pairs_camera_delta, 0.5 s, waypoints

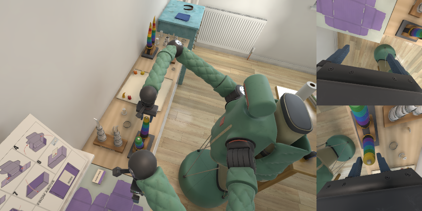R -69 78 1050, -10 63 77, -96 -27 10, 43. L -68 311 715, -10 63 77, 23 -74 63, 110. Base. Camera 1102, 10 -63 -77

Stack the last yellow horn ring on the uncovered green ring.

R: position x=+2 y=-13 z=-6 rotation rx=+0.0 ry=+0.2 rz=-0.1 grip=+6 | L: position x=+0 y=+0 z=+0 rotation rx=-0.2 ry=+0.0 rz=+0.0 | base forward=+0 left=+0 turn_left=+0.0
